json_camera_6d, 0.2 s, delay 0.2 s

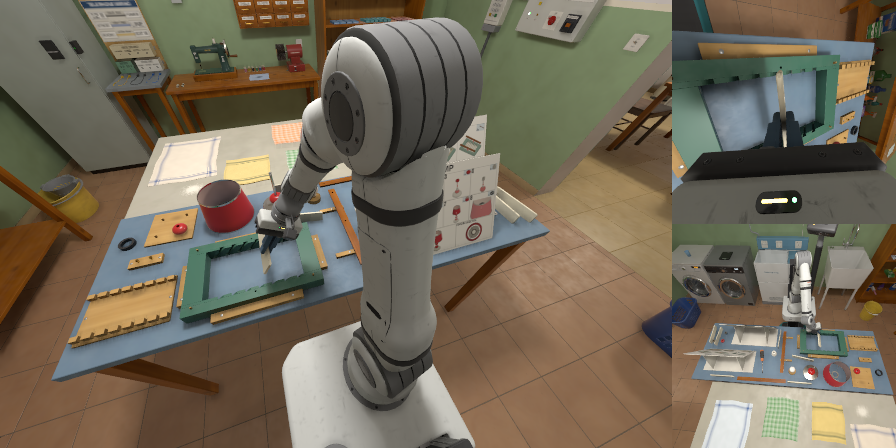R -197 71 635, -50 72 48, -80 -17 -57, 6. Base. Camera 656, 0 -66 -75
{"arm": {"position": [-0.197, 0.071, 0.635], "rotation": [0.332, 0.672, -0.662, -0.800, -0.170, -0.575], "gripper": 0.006}, "base": [0.000, 0.000, 0.000]}

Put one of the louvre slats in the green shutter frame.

{"arm": {"position": [-0.277, 0.102, 0.642], "rotation": [0.349, 0.668, -0.657, -0.683, -0.299, -0.667], "gripper": 0.000}, "base": [0.000, 0.000, 0.000]}
